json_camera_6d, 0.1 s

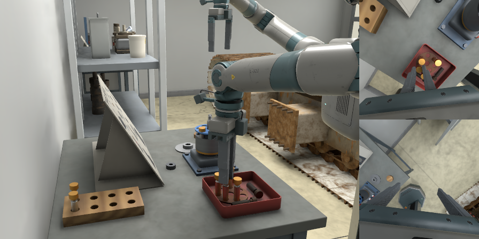R 177 -317 1475, 0 96 30, 60 -24 76, 128. L 119 146 858, 1 96 29, 51 -26 82, 21. Base. Camera 470, -1 -95 -30
{"right": {"position": [0.177, -0.317, 1.475], "rotation": [-0.801, -0.174, 0.573, 0.599, -0.239, 0.765], "gripper": 0.128}, "left": {"position": [0.119, 0.146, 0.858], "rotation": [-0.863, -0.143, 0.485, 0.505, -0.256, 0.824], "gripper": 0.021}, "base": [0.000, 0.000, 0.000]}

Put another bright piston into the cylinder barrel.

{"right": {"position": [0.177, -0.317, 1.475], "rotation": [-0.801, -0.173, 0.573, 0.599, -0.239, 0.765], "gripper": 0.128}, "left": {"position": [0.119, 0.134, 0.854], "rotation": [-0.863, -0.143, 0.485, 0.505, -0.256, 0.824], "gripper": 0.012}, "base": [0.000, 0.000, 0.000]}
